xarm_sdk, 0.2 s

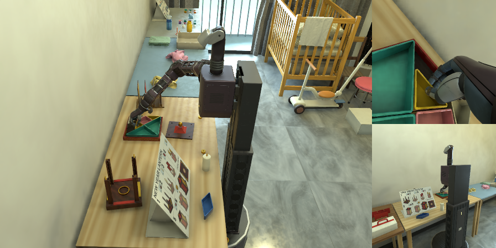R 506 -261 39, -1 2 -100, 97 23 0, 1, tips 15 35 103, 18 51 104, 4 47 102, -8 34 56, -18 33 50. Base. Camera 184 1334 1226, 0 -81 -59, -100 -2 2
arm.set_servo_cartesian([506.0, -261.1, 39.2, -180.0, -1.4, 103.4])
arm.set_gripper_position(15)
arm.move_thumb(15.1, 35.0, 102.7)
arm.move_index(18.1, 50.7, 103.7)
arm.move_middle(3.9, 47.4, 101.9)
arm.move_ring(-8.4, 33.7, 55.7)
arm.move_little(-17.9, 32.8, 50.5)
base.move(0.0, 0.0, 0.0)

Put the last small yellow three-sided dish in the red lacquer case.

arm.set_servo_cartesian([504.3, -259.6, 57.9, -180.0, -1.4, 103.4])
arm.set_gripper_position(183)
arm.move_thumb(13.6, 24.5, 103.7)
arm.move_index(18.7, 57.8, 104.7)
arm.move_middle(4.4, 54.9, 103.9)
arm.move_ring(-8.4, 33.8, 56.1)
arm.move_little(-17.6, 32.0, 50.0)
